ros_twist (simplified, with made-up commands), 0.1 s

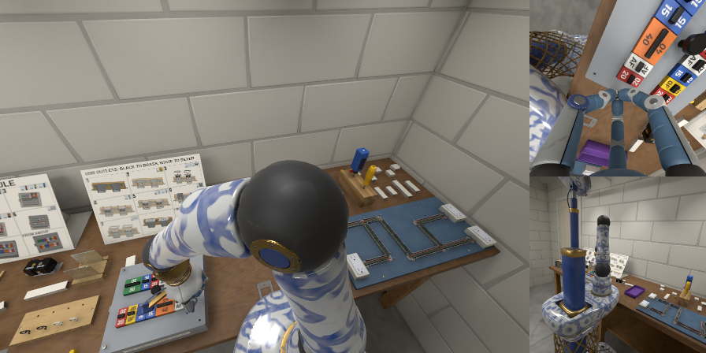R 262 272 999, 1 0 -100, 100 1 1, 4, tips 0 -11 146, 9 5 146, -8 4 146. Base. Camera 21 130 1624, 72 -18 -67, -25 -97 0

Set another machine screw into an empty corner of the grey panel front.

twist: {linear: {x: -0.123, y: -0.023, z: -0.047}, angular: {x: 0.00, y: 0.00, z: 0.00}}
gripper: {position: 0.000}
thumb: {thumb_x: 0.000, thumb_y: 0.000, thumb_z: 0.000}
index: {index_x: 0.000, index_y: 0.000, index_z: 0.000}
middle: {middle_x: 0.000, middle_y: 0.000, middle_z: 0.000}
cmd_vel: {linear: {x: 0.000, y: 0.000}, angular: {z: 0.00}}
